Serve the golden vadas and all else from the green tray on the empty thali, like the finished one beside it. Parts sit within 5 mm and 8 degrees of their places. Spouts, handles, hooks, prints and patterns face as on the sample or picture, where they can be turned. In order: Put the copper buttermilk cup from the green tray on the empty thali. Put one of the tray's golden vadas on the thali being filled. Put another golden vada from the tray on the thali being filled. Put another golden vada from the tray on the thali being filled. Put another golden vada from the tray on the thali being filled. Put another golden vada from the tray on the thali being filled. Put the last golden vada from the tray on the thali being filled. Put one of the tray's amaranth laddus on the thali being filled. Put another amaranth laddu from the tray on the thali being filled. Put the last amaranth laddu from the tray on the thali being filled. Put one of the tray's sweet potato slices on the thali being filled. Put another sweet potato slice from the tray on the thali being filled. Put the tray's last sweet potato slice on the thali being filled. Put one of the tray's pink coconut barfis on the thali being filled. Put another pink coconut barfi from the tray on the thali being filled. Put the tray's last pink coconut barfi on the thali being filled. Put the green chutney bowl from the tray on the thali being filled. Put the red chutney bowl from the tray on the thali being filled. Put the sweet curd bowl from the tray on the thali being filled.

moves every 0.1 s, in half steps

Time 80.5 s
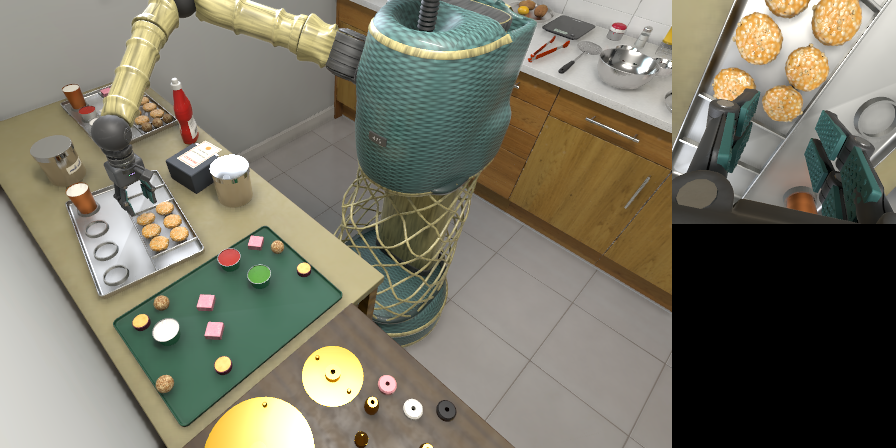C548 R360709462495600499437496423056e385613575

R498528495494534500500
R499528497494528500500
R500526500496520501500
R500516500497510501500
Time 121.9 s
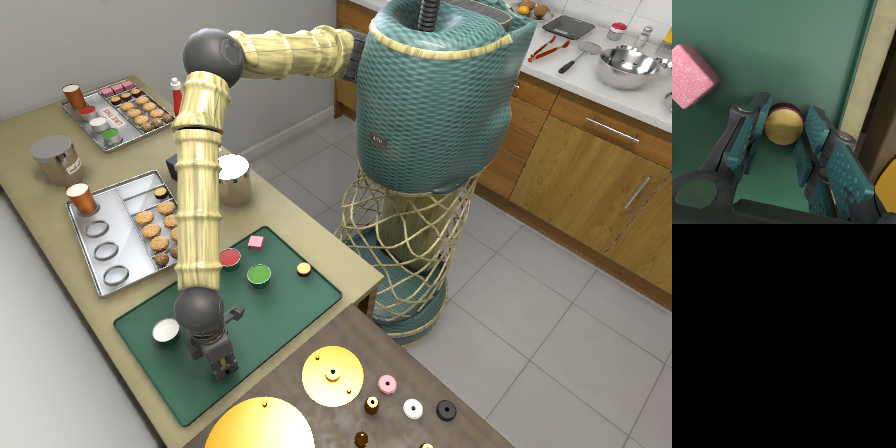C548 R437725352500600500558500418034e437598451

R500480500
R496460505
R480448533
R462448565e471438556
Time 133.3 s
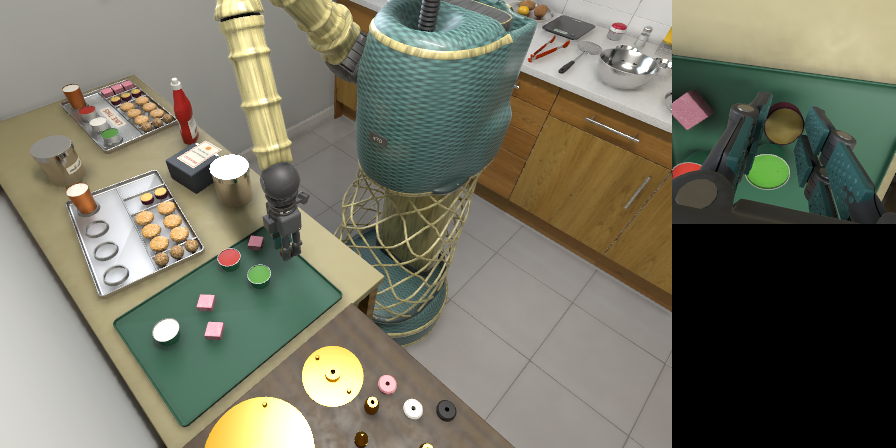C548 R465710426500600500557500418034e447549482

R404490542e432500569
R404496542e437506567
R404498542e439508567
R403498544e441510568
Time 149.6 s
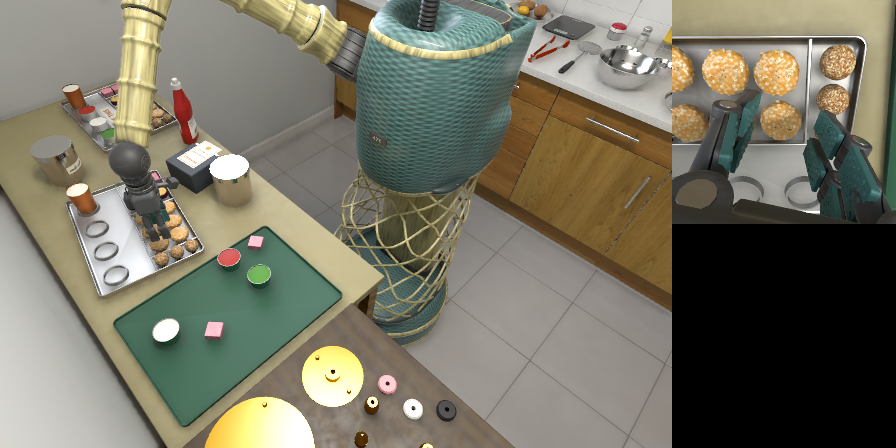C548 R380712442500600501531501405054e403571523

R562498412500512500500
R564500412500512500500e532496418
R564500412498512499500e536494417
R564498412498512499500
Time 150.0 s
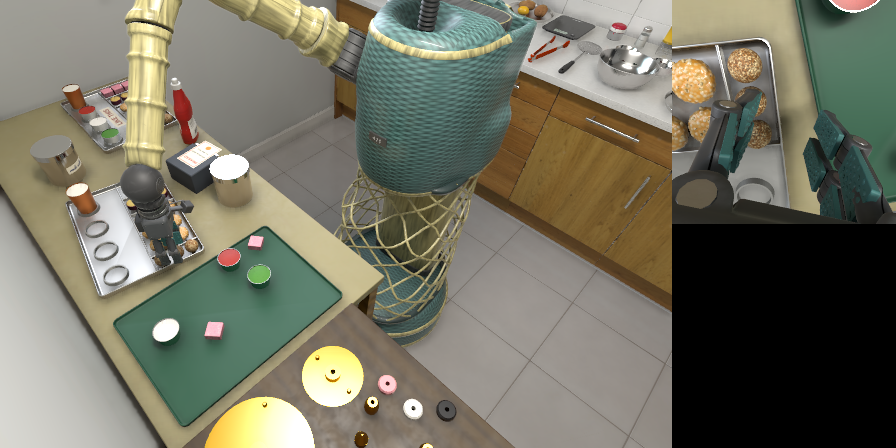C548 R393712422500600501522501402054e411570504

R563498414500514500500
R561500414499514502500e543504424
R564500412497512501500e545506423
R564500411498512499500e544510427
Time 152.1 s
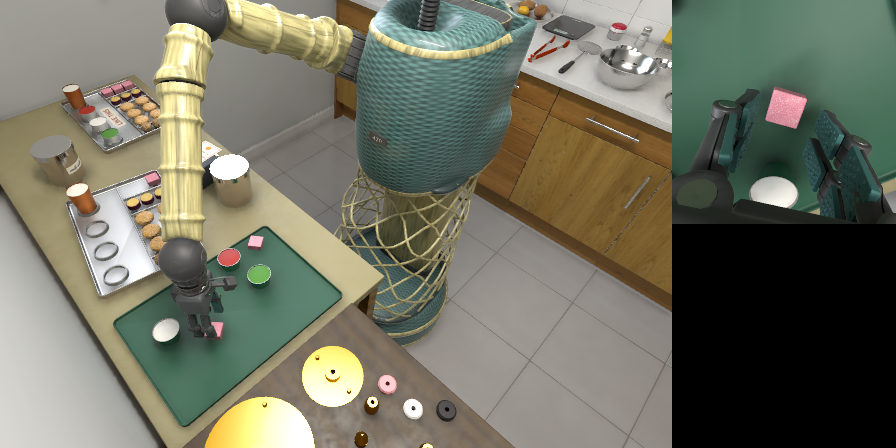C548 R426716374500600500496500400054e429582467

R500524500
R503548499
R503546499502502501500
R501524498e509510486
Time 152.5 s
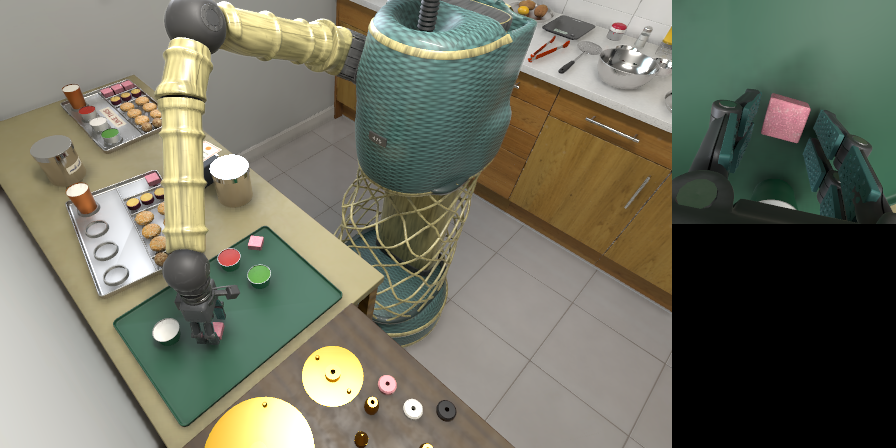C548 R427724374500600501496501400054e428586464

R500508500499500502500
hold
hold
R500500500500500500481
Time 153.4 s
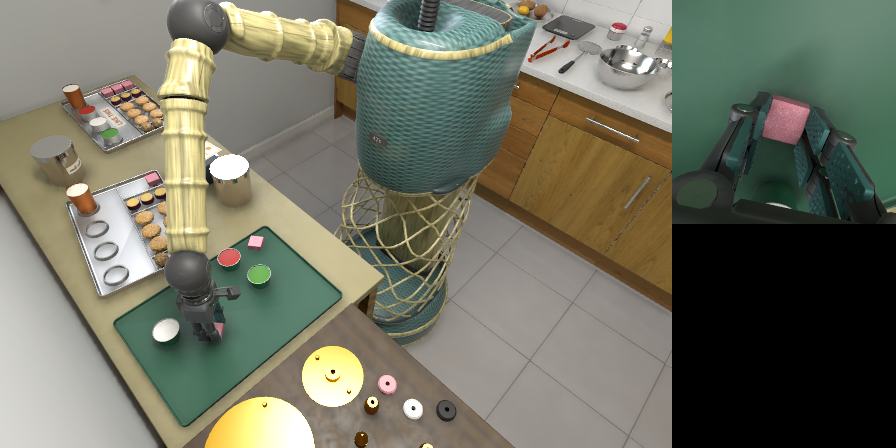C548 R427725374499600500496500400035e429586463

R500480500
R495460507
R480448533500496500500
R461450560500492500500e471456562
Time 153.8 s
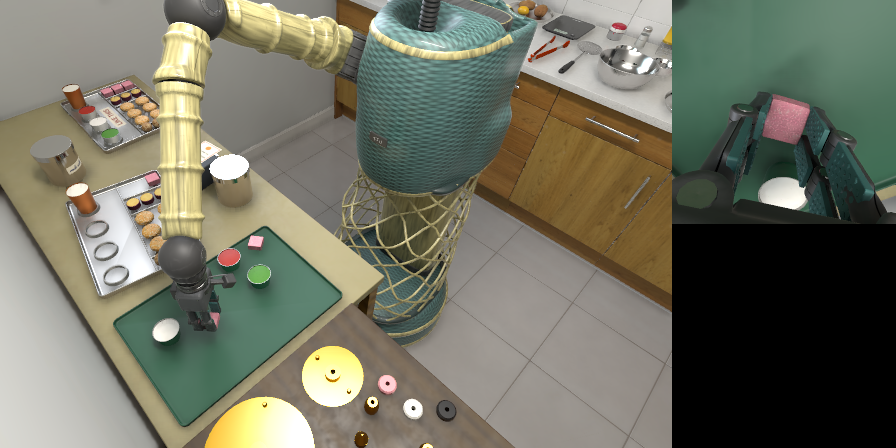C548 R425718377499600500497500400035e428582468

R448464579501490498500e463460572
R441480587501488498500e458470576
R440492589500488500500e455480577
R440498589500488500500e455486577
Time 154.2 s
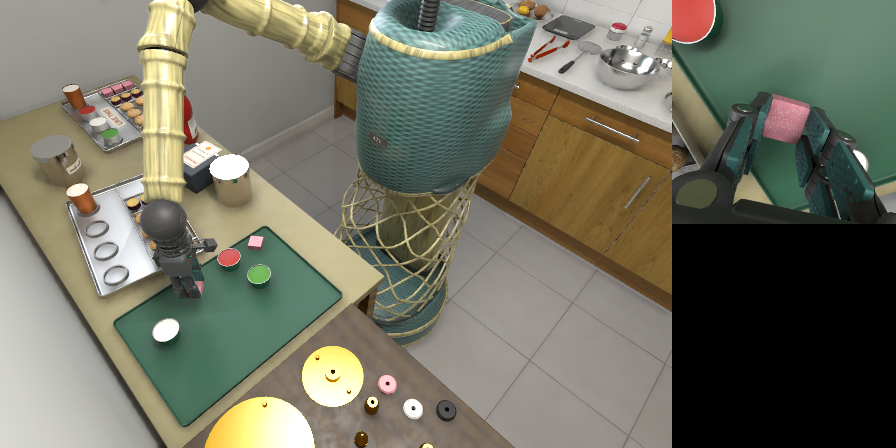C548 R411712398500600499507500400035e419574485

R440498589502488501500e457490576
R440498589502486501500e461492577
R439500591500486500500e462494580
R439500591500488500500e464496583
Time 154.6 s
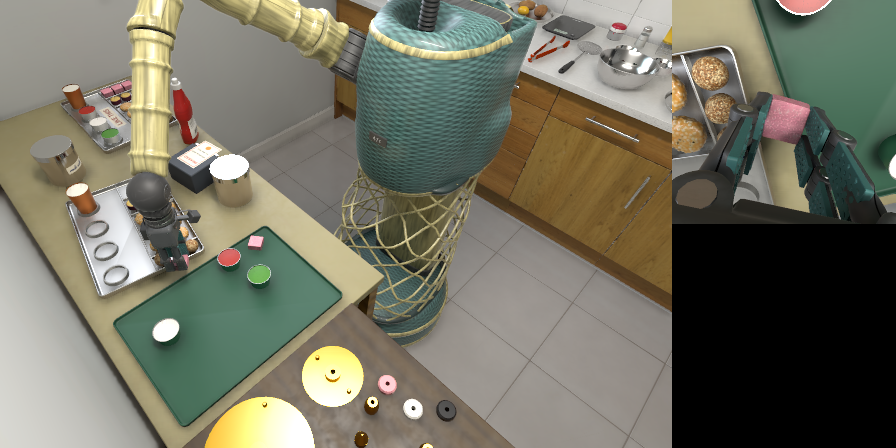C548 R399712415499600499516499401035e410572503

R439500591502488501500e466500581
R440500589502488501500e470502583
R440498589502488501500e472504583
R442498590501486498500e473506586
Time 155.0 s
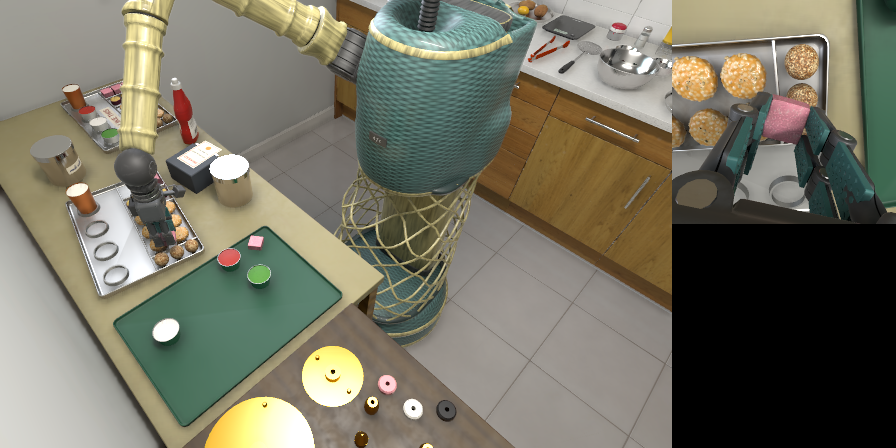C548 R384712437500600500526500404035e402573522

R440500589500486500500
R440500589502488501500
R439500591502488501500e483512587
R442498590500486500500e486514584
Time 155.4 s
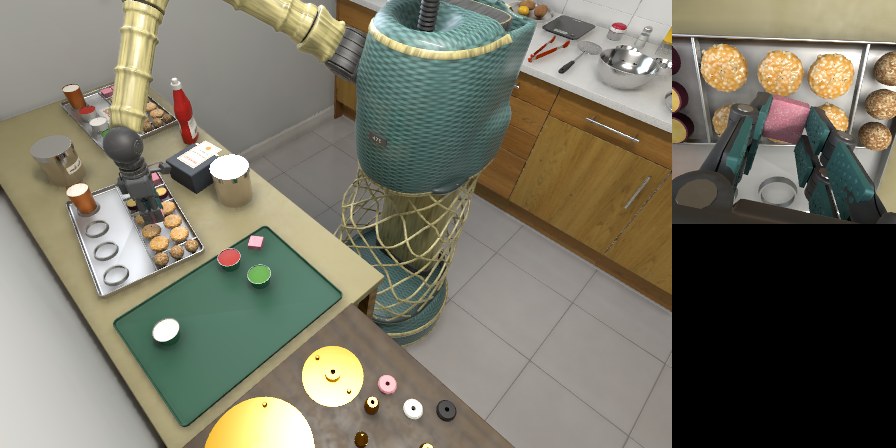C548 R372712455500600499535499406035e397575542

R443498588502486501500e488516585
R440498589502488501500e490520586
R440502589502488501500e493522583
R440502589502488501500e496524582
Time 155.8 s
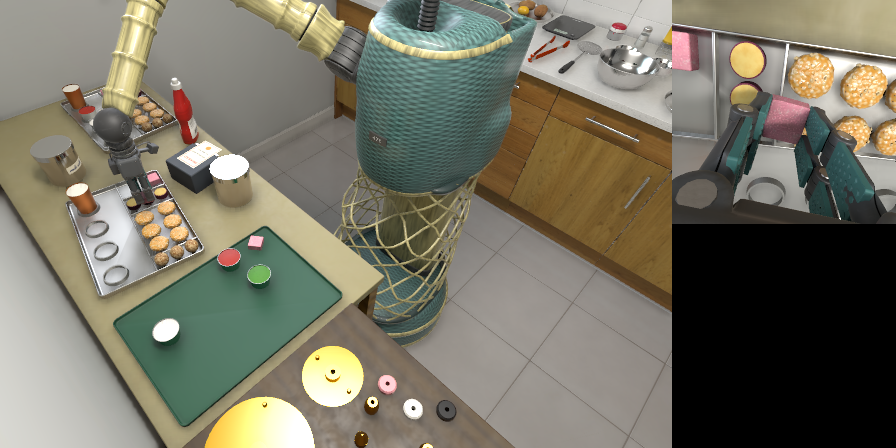C548 R357712477500600500545500411035e395580562

R440504589500488500500e498526580
R443506588500486500500e500528577
R448512579501486503500e498530563
R455516565501488503500e497528548
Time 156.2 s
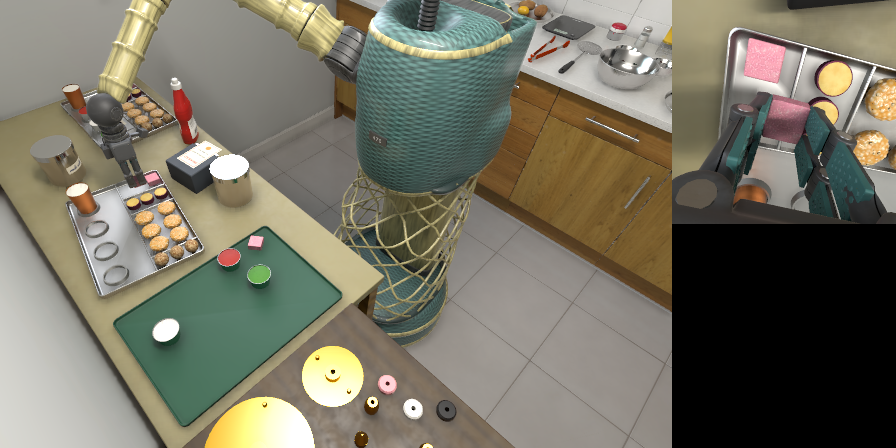C548 R345714494500600499553499415035e395587579

R471522545502490501500e496524528
R484522526502494501500e495518513
R494514511e497510503
Re501500498
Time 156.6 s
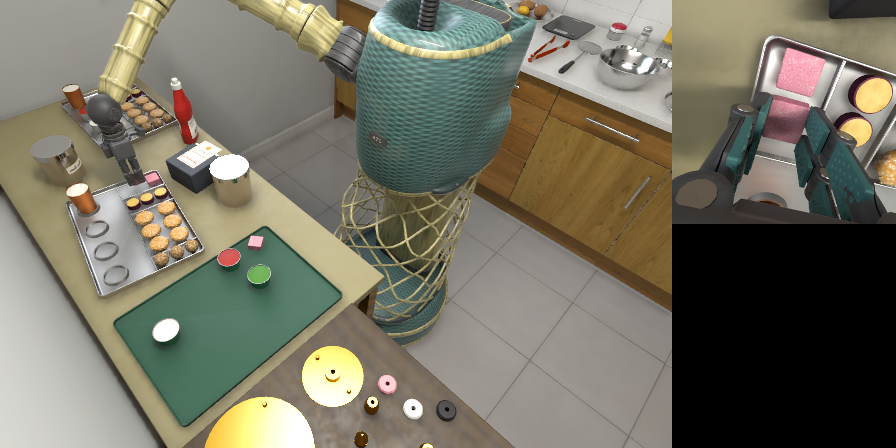C548 R341719501500600500557500418035e394591583

hold
hold
R501498498500498500500
hold
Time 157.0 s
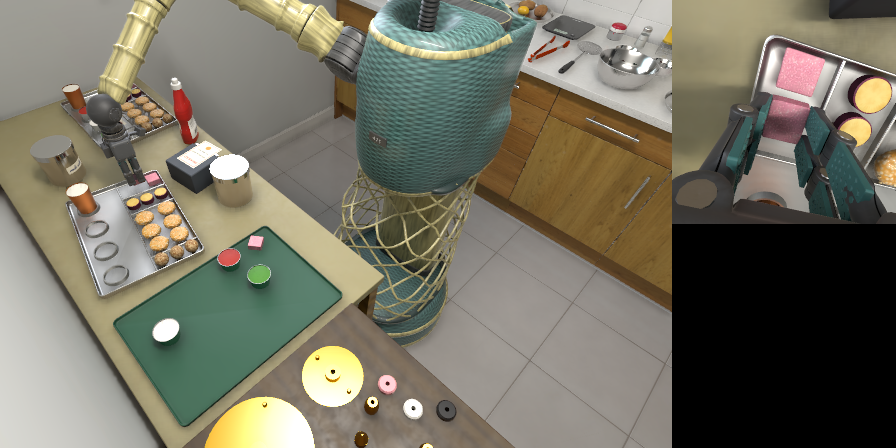C548 R341718501500600500558500419035e394591583

R503502499
R503516499500502500500
R501530496500504500500
R501528498
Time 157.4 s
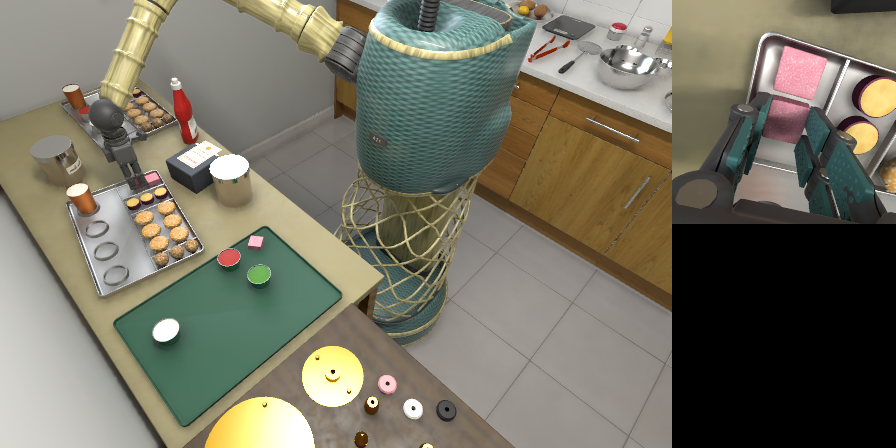C548 R341723500500600500557500418035e393593582

R500518500500502500507
hold
hold
hold
hold
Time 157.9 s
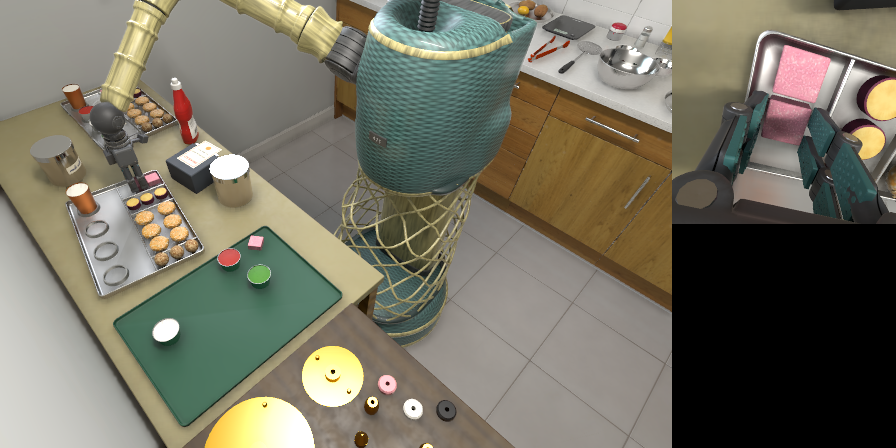C548 R341725500500600500556500417042e392594581

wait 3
R503498499
hold
R503498499
R503498499
hold
hold
R501494498
R503484499
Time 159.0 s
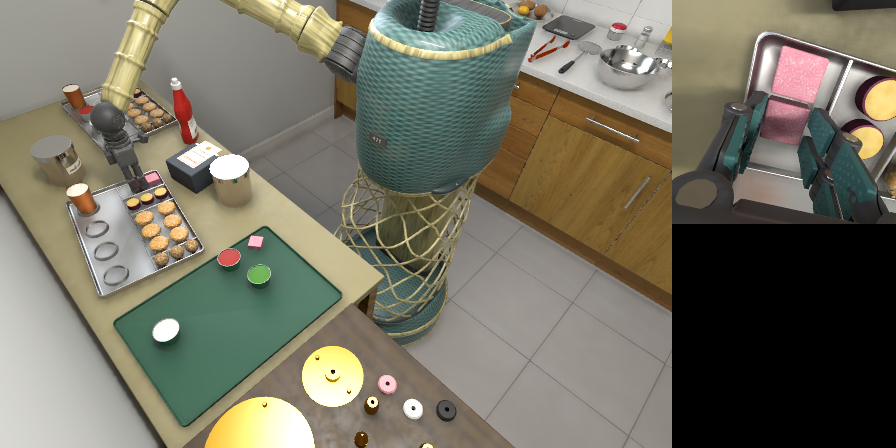C548 R341724500500600500556500417042e392593581

R503472499e508484507
R502460501e510480508
R520450486500502500500e514470503
R546444466500506500512e518458492
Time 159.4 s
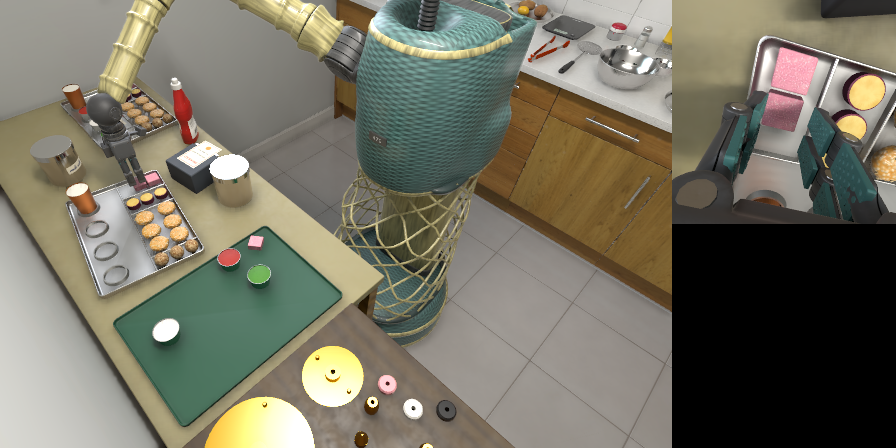C548 R342718500500600500556500417042e395589583

R572452449502512501500e518450475
R587470442502516501500e516452463
R592486440500516500500e513456452
R594496441501518498500e512458445
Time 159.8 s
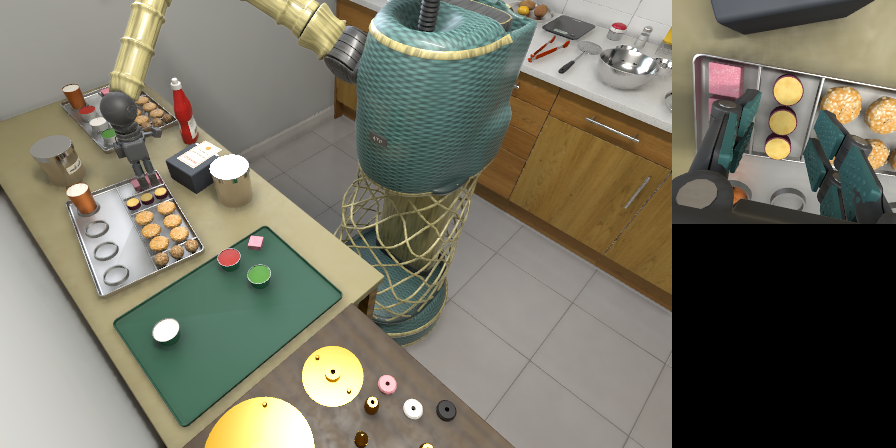C548 R360709487499600500546500411054e398578575

R594500445501518498500e512460438
R597500444498518499500e515460435
R600498441498518499500e519460430
R600498443499518497500e520462427
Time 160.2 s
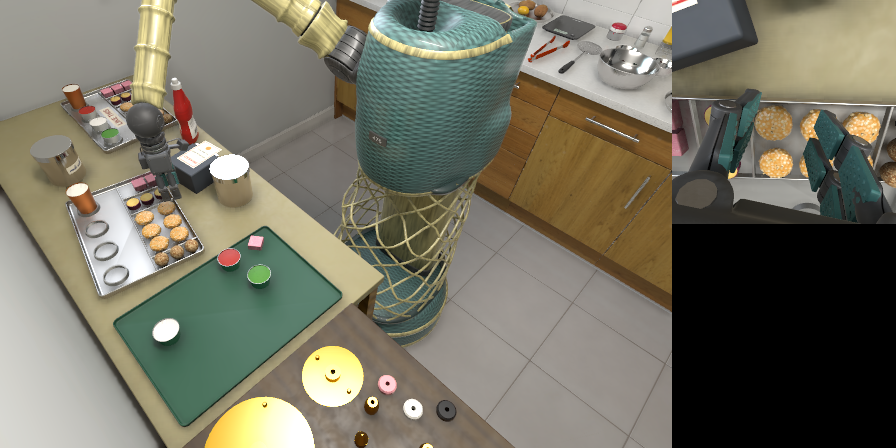C548 R381709475499600500533500406054e402568560

R598500446501518498500
R598500448500516500500
R599498449498516499500e532464418
R600498447498518499500e538464414
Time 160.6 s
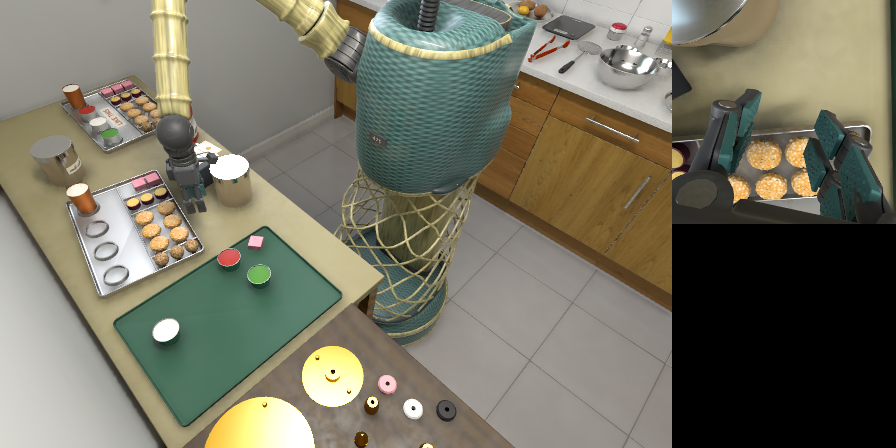C548 R403709464499600500521500402054e409559541

R598498446498518499500e540468412
R599500449499518497500e545472410
R599500449501518498500e550474410
R598500446500518500500e554478409
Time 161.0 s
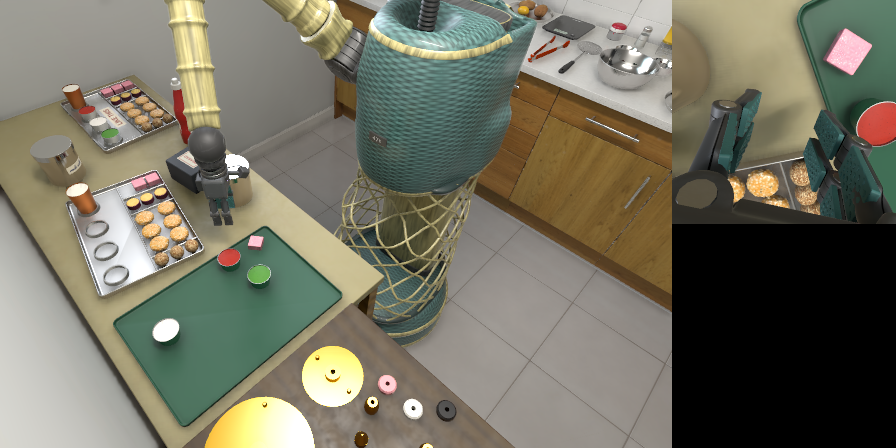C548 R425709452499600500506500400054e420552520

R591506450498516499500e554482411
R577518458499516497500e550492414
R551526470499516497500e537504428
R525532484498512499500
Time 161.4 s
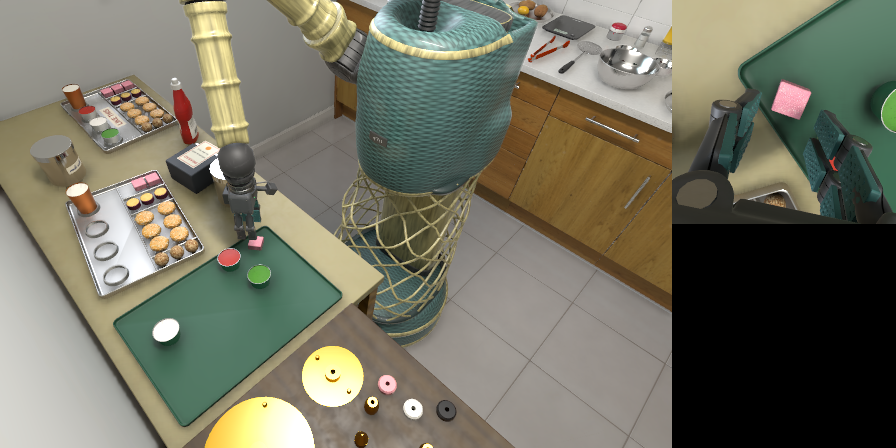C548 R442713443500600500494500400054e431550501

R509524493498506499500
hold
hold
hold
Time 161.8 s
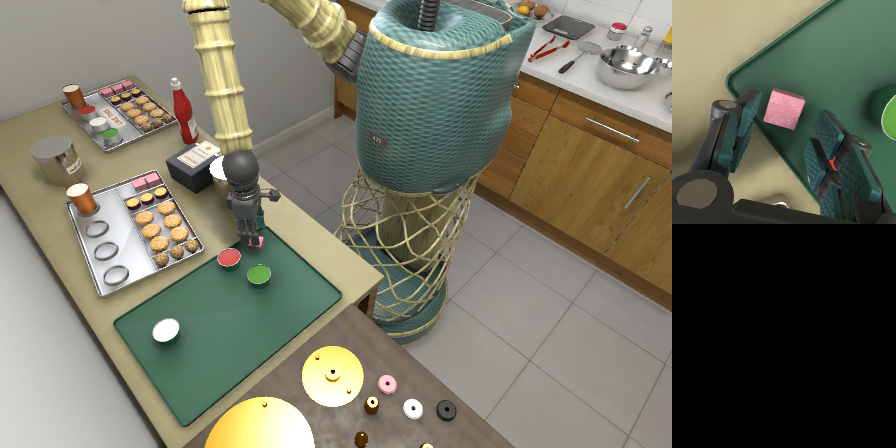C548 R443716442500600500491500400054e432551497

hold
hold
R498502499
hold
R500500500500502500500
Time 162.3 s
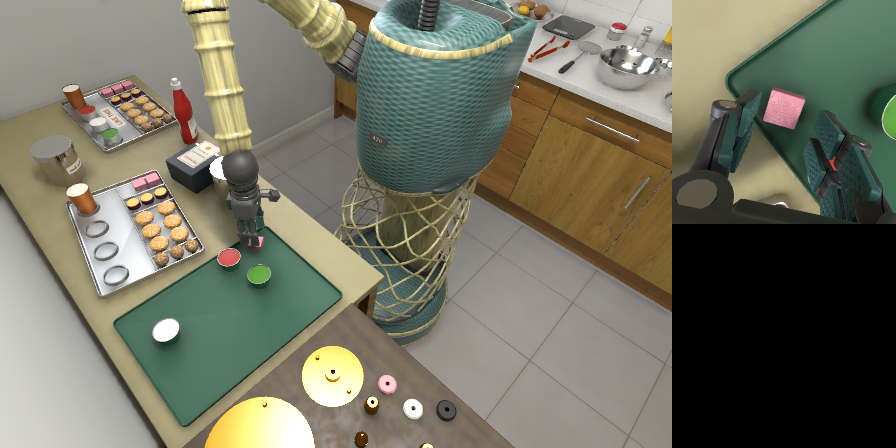C548 R442716442500600500491500400054e432551497

hold
hold
R499524502
R499546502500502500500
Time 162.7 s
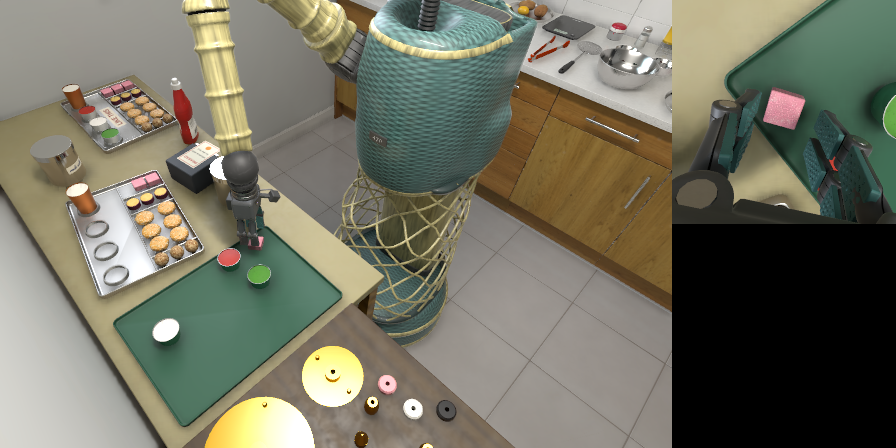C548 R442718443500600499490499400054e432552495

R500542500
R500524500
R502508501
R502502501e507500492
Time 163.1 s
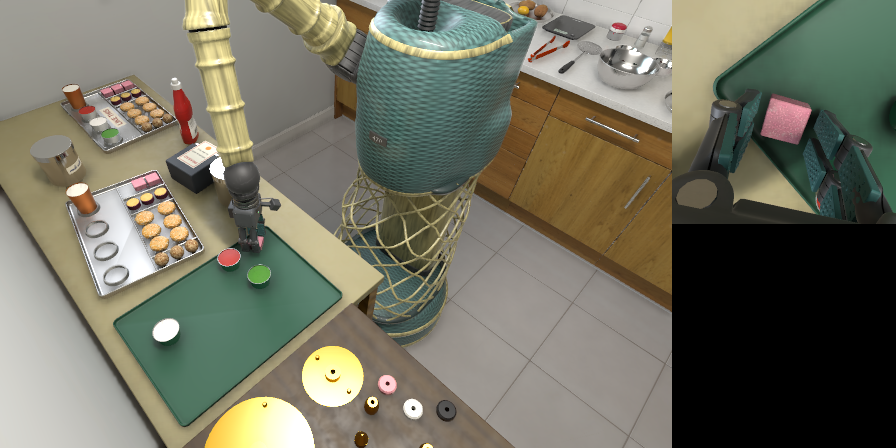C548 R442724443500600500489500401054e433556489

Re506500496
R500500500502500501481
hold
hold
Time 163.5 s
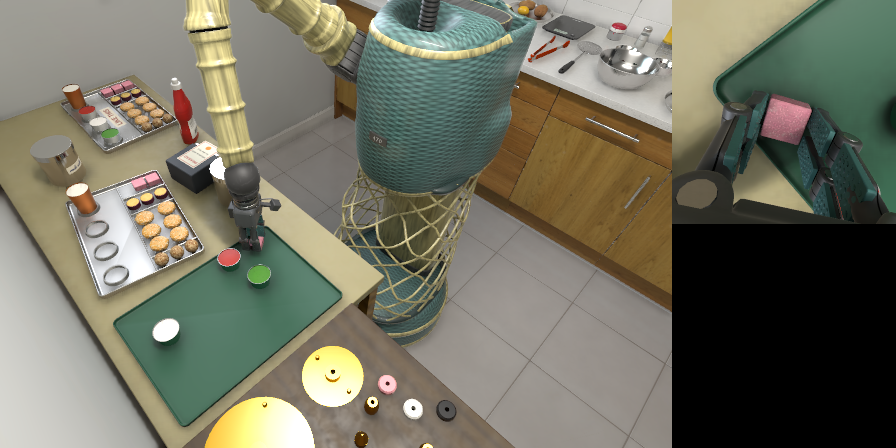C548 R442724443500600500489500401034e433556488

hold
hold
hold
R500480500
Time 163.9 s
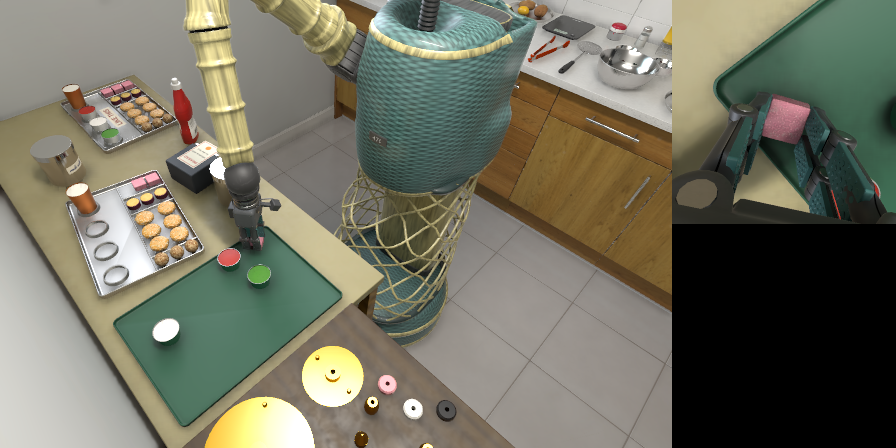C548 R442724443500600500489500401035e433556488

R495460502500498500500
R469450514498496499500e470478576
R440450529498492499500e454486598
R418464538500486500500e440502606
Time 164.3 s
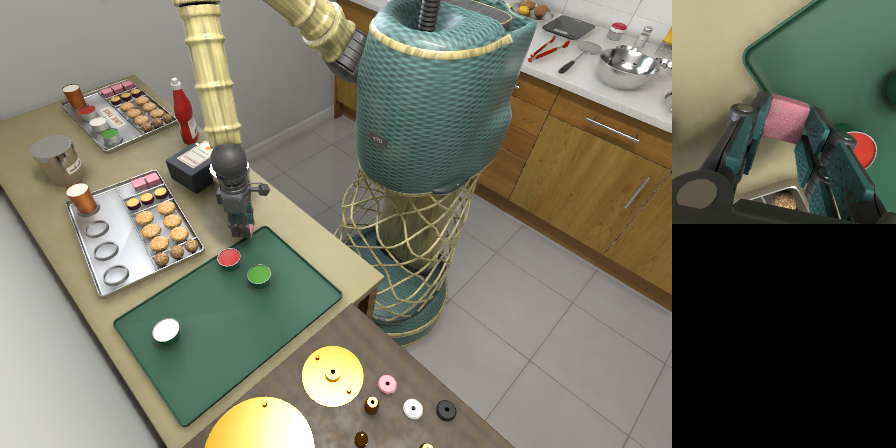C548 R433714447500600499494499400035e427552504

R410482542502484501500e436516600
R408492541500484500500e441524591
R408496543500484500500e449526588
R408498543502484501500e453530583
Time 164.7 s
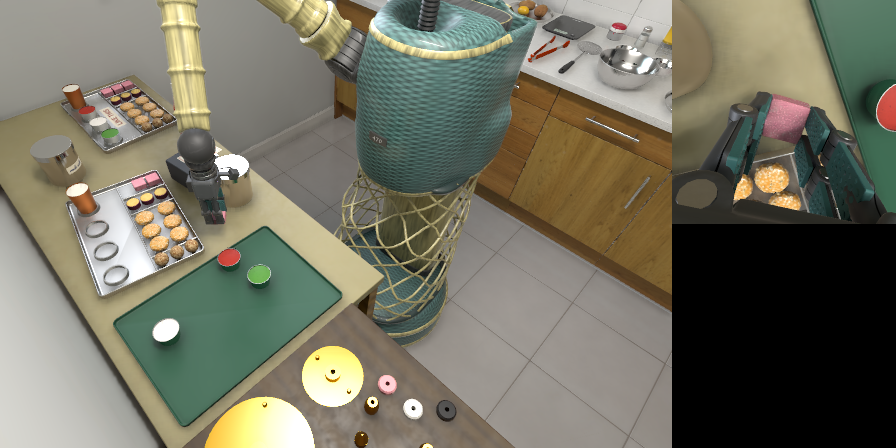C548 R413712456501600500507500400035e414556526

R407500545502484501500e458532580
R408502543499482502500e462532580
R410500544499482502500e466534577
R410500544501484503500e470534572
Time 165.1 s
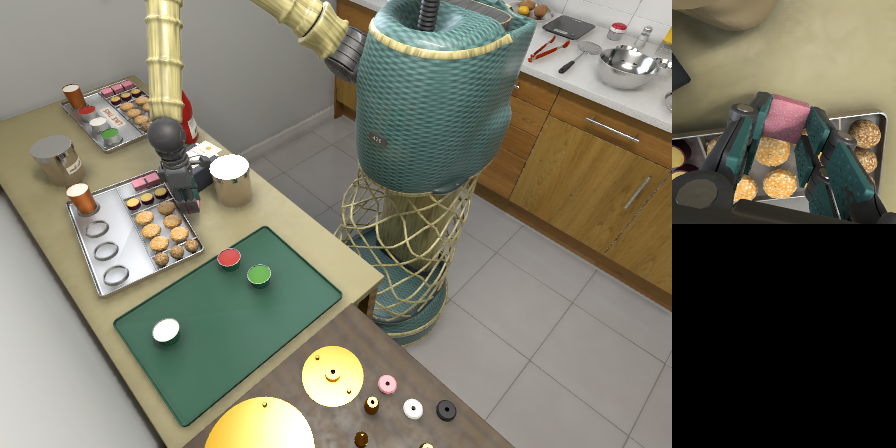C548 R392712466500600499520499402035e405564545

R410500542501484503500e476534566
R411500540500482500500e477536562
R408498541500482500500
R408500543501484503500
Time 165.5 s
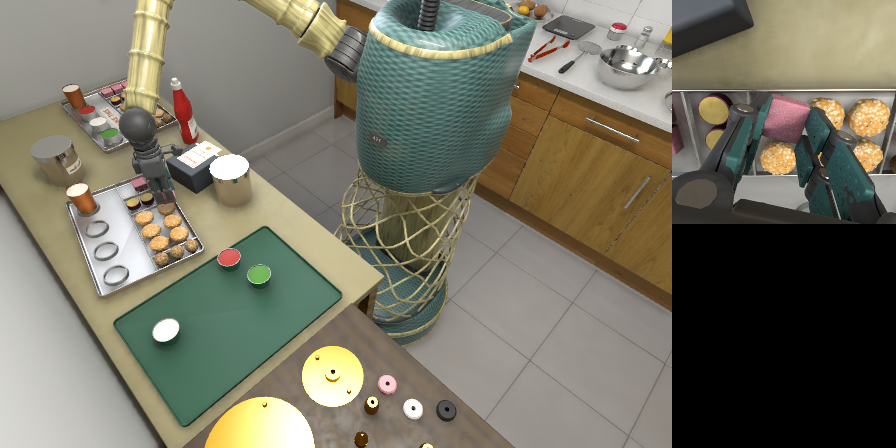C548 R372712476501600500533499406035e399573560

R410502542501484503500e485536548
R408500541499484502500e486536544
R410500542499484502500e486538539
R410502542502484501500e485540535
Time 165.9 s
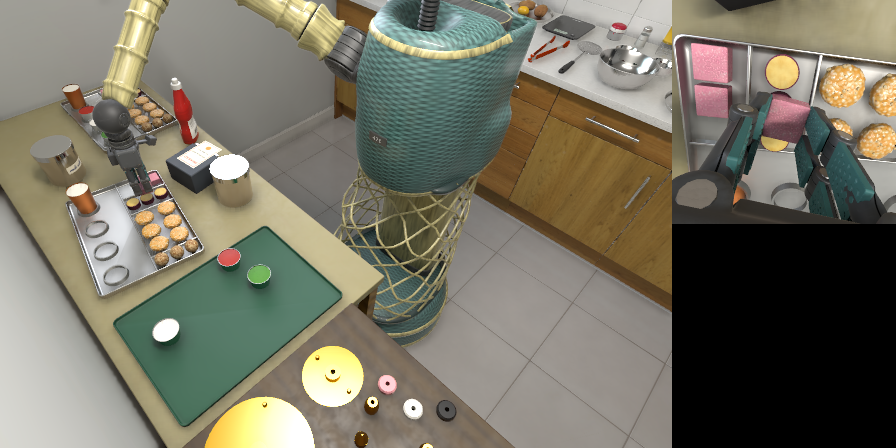C548 R352712485501600500545499410035e395582571

R411508540502484501500e485542529
R418512538499482502500e486538521
R430518534499484502500
R452520521501488503500
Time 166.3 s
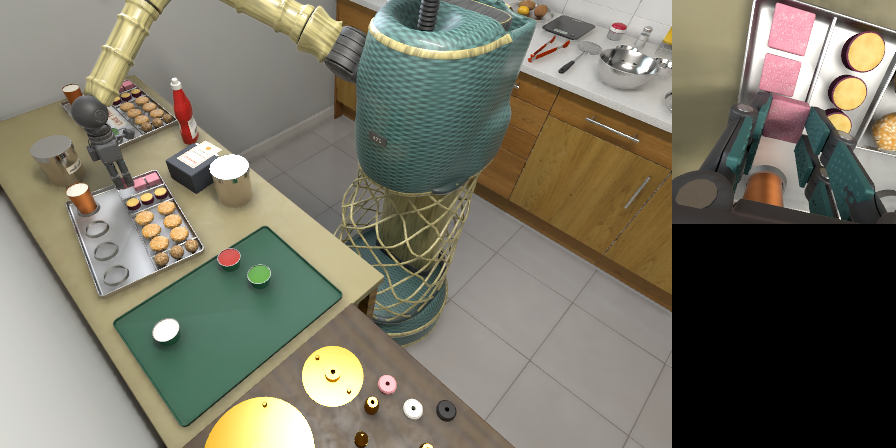C548 R335716493501600500555499417035e392591576

R475522510501490503500
R490512503
hold
hold
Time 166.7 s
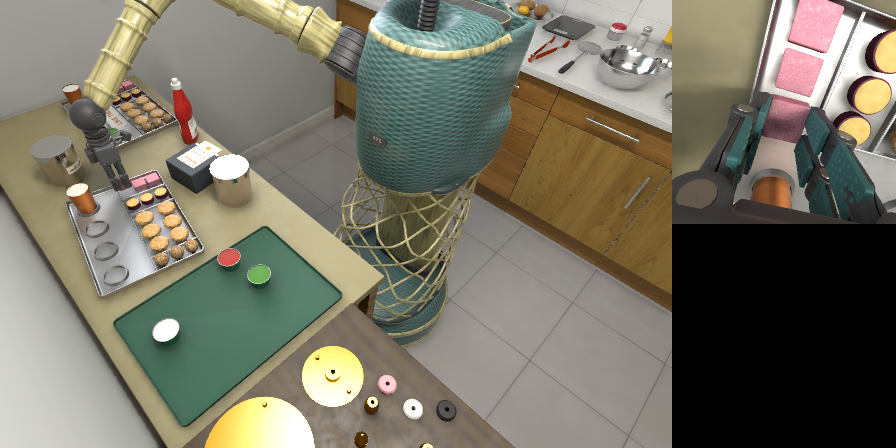C548 R332718494500600500558500419035e391594576

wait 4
R503498499
hold
hold
R502498501
hold
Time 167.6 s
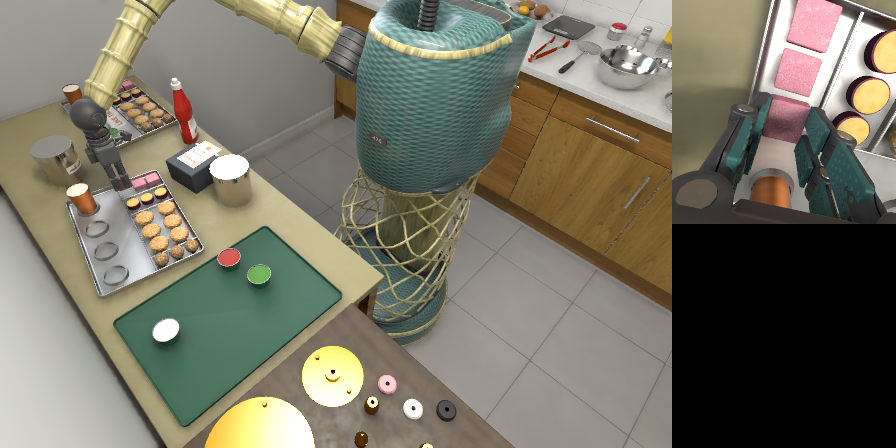C548 R333718494500600500558500418035e391594576

R502502501
R500516500500502500500
R500530500500504500500
R501528498500504500500
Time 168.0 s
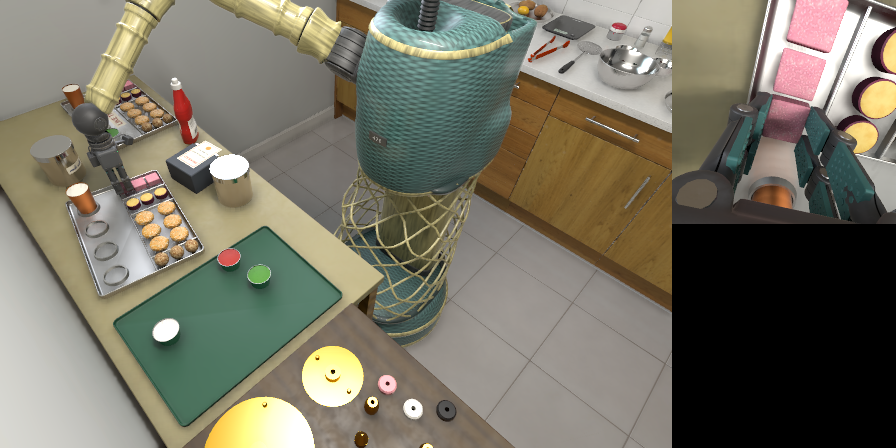C548 R332723494500600500556500417035e390595575

R503518499500502500507
hold
hold
hold
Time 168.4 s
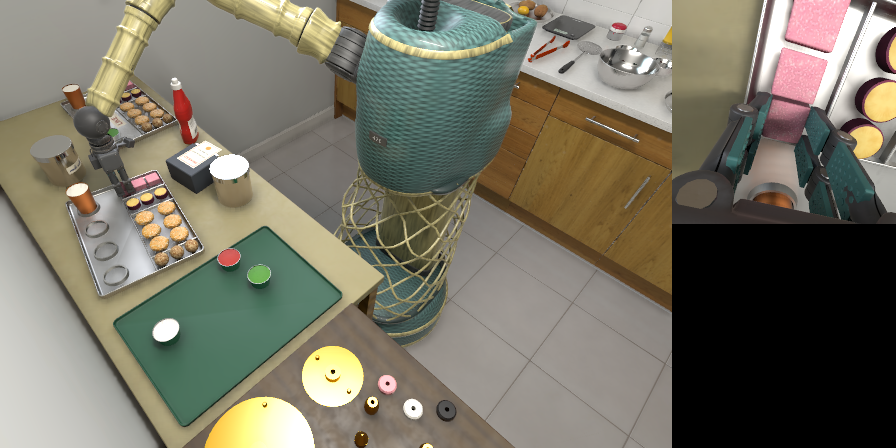C548 R333724494500600500556500417035e389597574

hold
hold
hold
hold
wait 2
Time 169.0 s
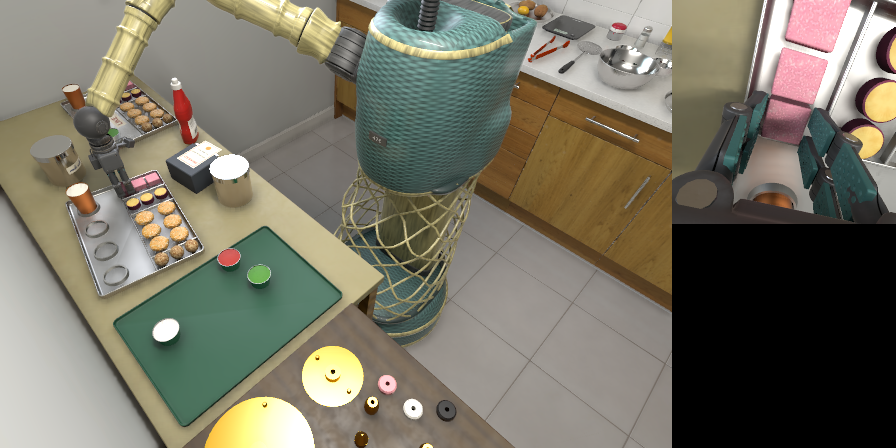C548 R333724494500600500556500417042e389597574

R500490500
R500480500
R503468499e508484507
R508458495e511476506
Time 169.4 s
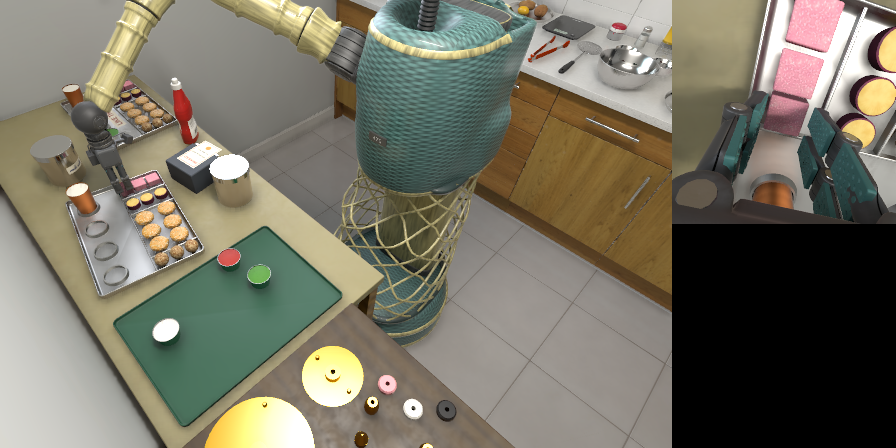C548 R333719494500600500556500417042e390595575

R537456475e513468498
R566460454500500500535e514460484
R583474441e513460471
R588488438e510464461
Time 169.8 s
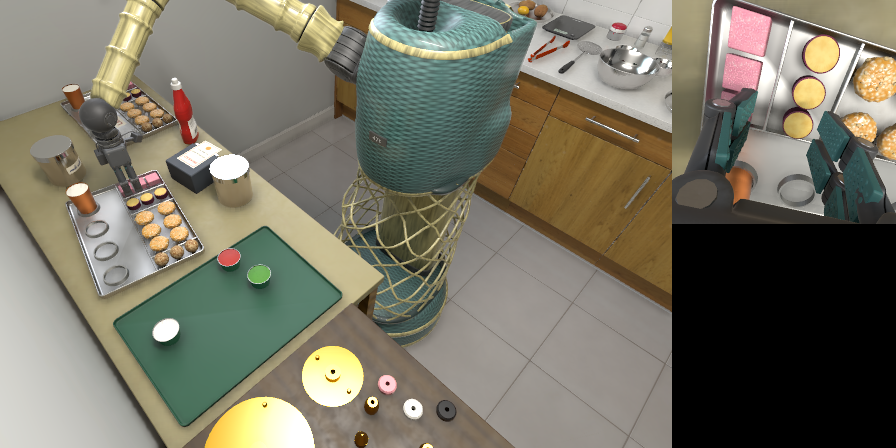C548 R345713486500600500556500417060e393587572

R591496437e508468454
R589498437e508470450
R591498437e509472446
R592498433e509472440
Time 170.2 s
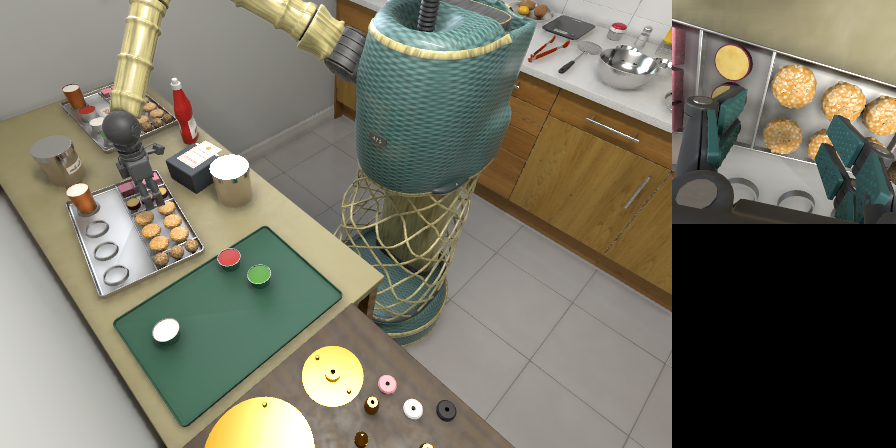C548 R364712472499600500556500417077e395579561

R590498433500498500500e511474436
R592498435e514474433
R592500435e514476431
R591498437e517478430
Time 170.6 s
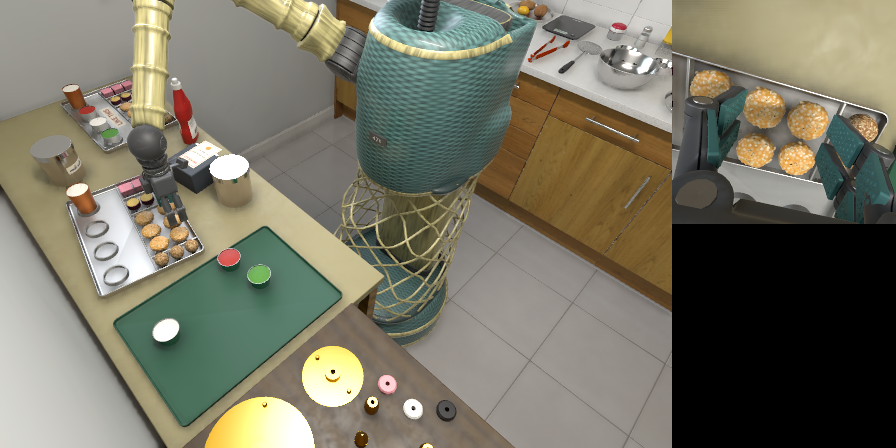C548 R387712456499600500557501418077e399573545

R592498435e520478427
R589500437e523480425
R589498437e525482424
R591498437e528484423
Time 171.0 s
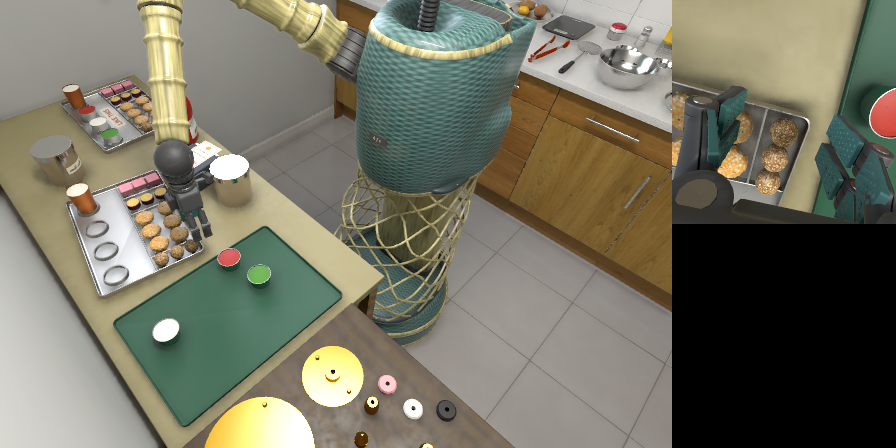C548 R407712442499600501557501418077e404568528

R589498437499498497500e531486422
R592500435
R589500437
R589500437e539492421
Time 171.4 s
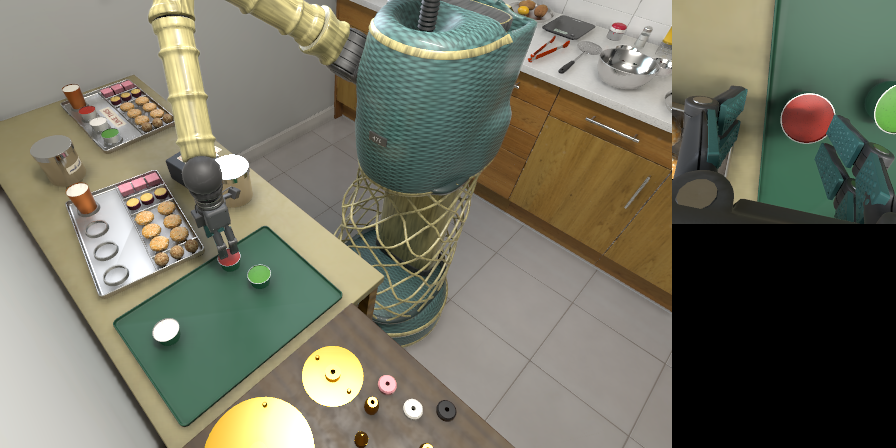C548 R427712428500600500557500418077e411566510

R589500437e546490419
R591504437
R580508444
R566510454e537504439
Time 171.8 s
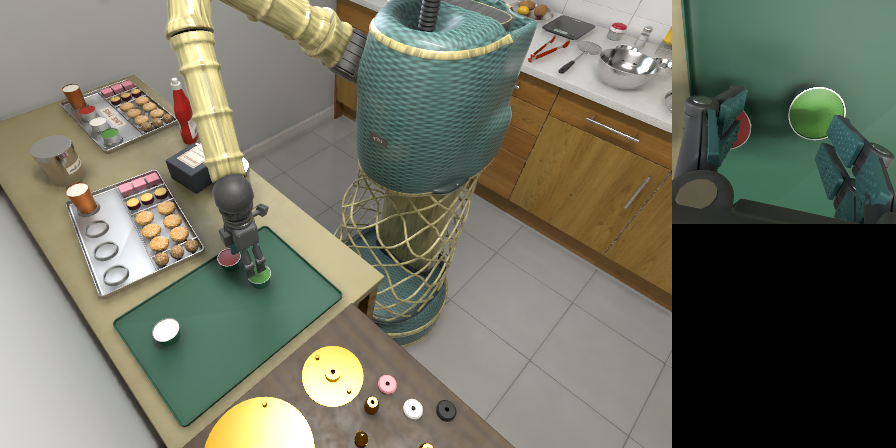C548 R445714415500600500557500418077e421565492

R546514468e530504453
R529516479e516510468
R514510490e505508485
R503502497500498500500e499502497
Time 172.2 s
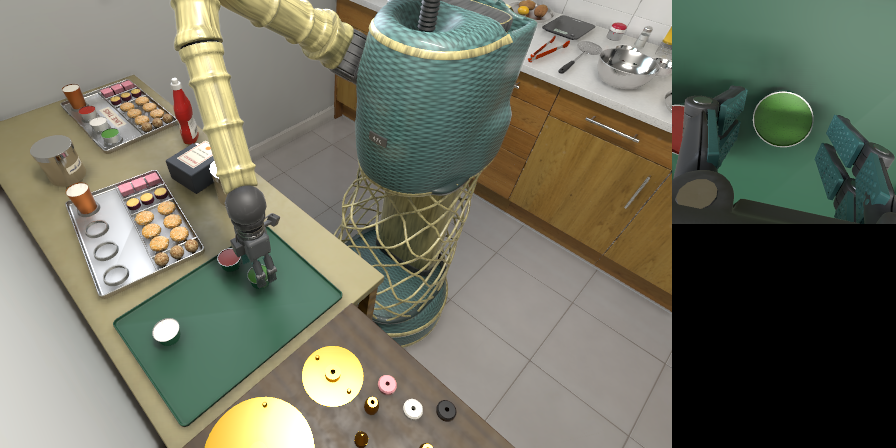C548 R451716411500600500557500418077e426566485

Re497500501
hold
hold
hold
R499500502
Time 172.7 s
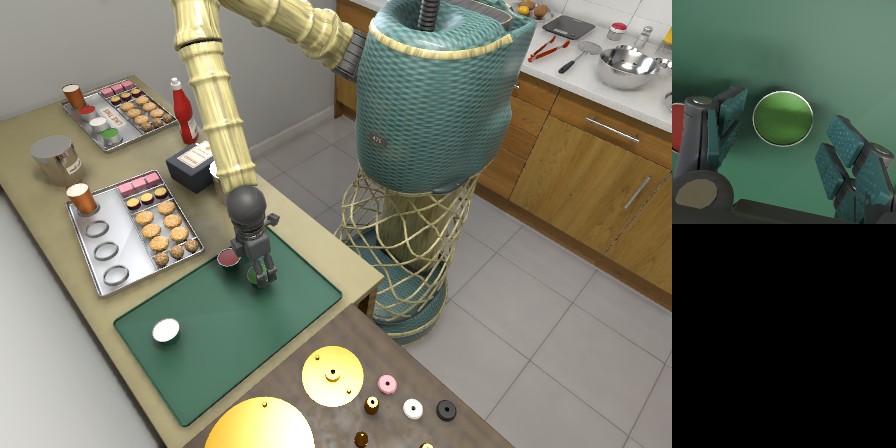C548 R451716411500600500558500419077e426566484

R497502503
hold
hold
hold
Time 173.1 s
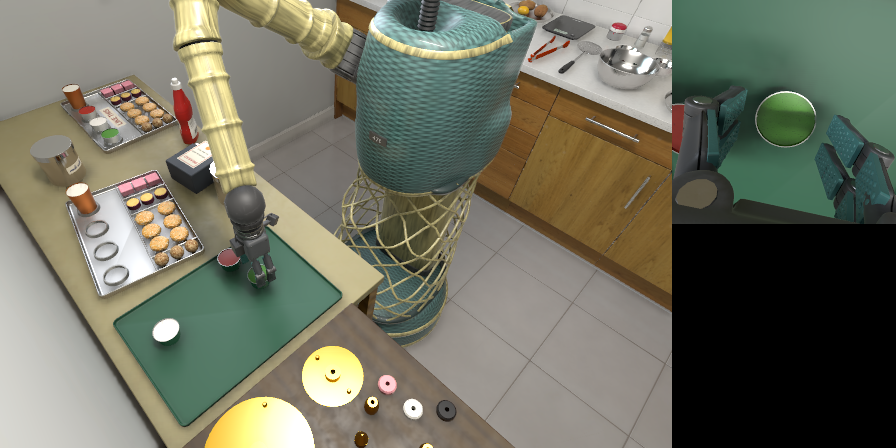C548 R450716412500600500558500419077e425566485

R503518499
R503534499
R501534498
R501522498
